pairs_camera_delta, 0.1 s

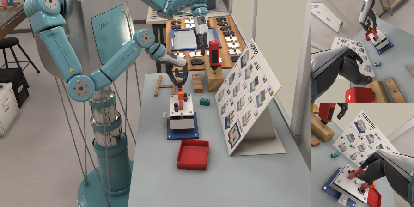R 91 -81 1339, 15 86 50, 99 -10 -12, 3, tips 15 35 124, 16 62 125, 7 45 64. L 196 -232 1499, 9 86 51, -14 -50 86, 37, tips 15 -11 124, 15 -82 126, 6 -44 75. Base. Camera 1599, -9 -86 -51

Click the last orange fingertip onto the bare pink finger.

R: position x=+0 y=+1 z=+1 rotation rx=+0.0 ry=+0.1 rz=+0.0 grip=-3 thumb thumb_x=+2 thumb_y=+24 thumb_z=-10 index index_x=+4 index_y=-24 index_z=-10 middle middle_x=+0 middle_y=+0 middle_z=+0 | L: position x=+0 y=+0 z=+0 grip=+1 thumb thumb_x=+0 thumb_y=+0 thumb_z=+0 index index_x=+0 index_y=+0 index_z=+0 middle middle_x=+0 middle_y=+0 middle_z=+0 | base forward=+0 left=+0 turn_left=+0.0
